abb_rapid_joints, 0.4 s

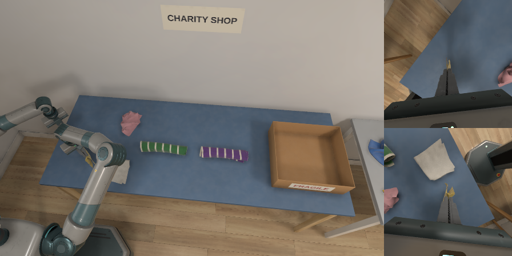R joints 125 26 -115 108 118 -74 23, 542 -98 991, 1 0 -100, -76 65 0, 2. L joints 104 17 -92 73 102 -96 -74, 692 79 990, -1 1 -100, 76 -65 -1, 2. Torso joints 594. Base. Camera 3 -807 2245, 53 7 -85, 10 -99 -2
T_ROB_R: MoveAbsJ [125.2,26.1,-114.5,108.5,117.7,-74.2,22.6], vmax, fine, tool0;
T_ROB_R: g_MoveTo 2.2;
T_ROB_L: MoveAbsJ [104.1,17.4,-92.2,73.1,102.3,-96.4,-74.3], vmax, fine, tool0;
T_ROB_L: g_MoveTo 1.8;
Set_torso [593.8];
Set_base [0.0,0.0,0.0];

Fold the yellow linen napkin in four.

T_ROB_R: MoveAbsJ [128.4,25.6,-116.7,113.2,119.6,-71.2,40.0], vmax, fine, tool0;
T_ROB_R: g_MoveTo 5.3;
T_ROB_L: MoveAbsJ [103.2,12.2,-90.7,67.7,101.0,-96.7,-88.9], vmax, fine, tool0;
T_ROB_L: g_MoveTo 0.0;
